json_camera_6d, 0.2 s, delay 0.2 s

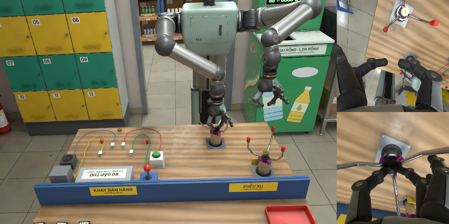R 257 82 1579, 7 85 51, 91 -27 32, 18, tips 0 -19 144, 23 77 145, 0 17 147, -23 82 144. L 446 -27 1359, 5 86 50, -95 20 -24, 19, tips 0 19 129, 23 -101 131, 0 -18 131, -23 -102 129. Base. Camera 996, -5 -86 -51
{"right": {"position": [0.257, 0.082, 1.579], "rotation": [-0.417, -0.442, 0.794, 0.906, -0.272, 0.324], "gripper": 0.018, "thumb": [0.000, -0.019, 0.144], "index": [0.023, 0.077, 0.145], "middle": [0.000, 0.017, 0.147], "ring": [-0.023, 0.082, 0.144]}, "left": {"position": [0.446, -0.027, 1.359], "rotation": [0.304, 0.467, -0.831, -0.951, 0.197, -0.237], "gripper": 0.019, "thumb": [0.000, 0.019, 0.129], "index": [0.023, -0.101, 0.131], "middle": [0.000, -0.018, 0.131], "ring": [-0.023, -0.102, 0.129]}, "base": [0.000, 0.000, 0.000]}

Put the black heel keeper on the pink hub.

{"right": {"position": [0.257, 0.081, 1.579], "rotation": [-0.417, -0.442, 0.794, 0.906, -0.272, 0.324], "gripper": 0.019, "thumb": [0.000, -0.023, 0.144], "index": [0.023, 0.098, 0.133], "middle": [0.000, 0.020, 0.146], "ring": [-0.023, 0.096, 0.136]}, "left": {"position": [0.446, -0.027, 1.359], "rotation": [0.304, 0.467, -0.831, -0.951, 0.198, -0.236], "gripper": 0.019, "thumb": [0.000, 0.020, 0.129], "index": [0.023, -0.103, 0.129], "middle": [0.000, -0.018, 0.131], "ring": [-0.023, -0.103, 0.129]}, "base": [0.000, 0.000, 0.000]}
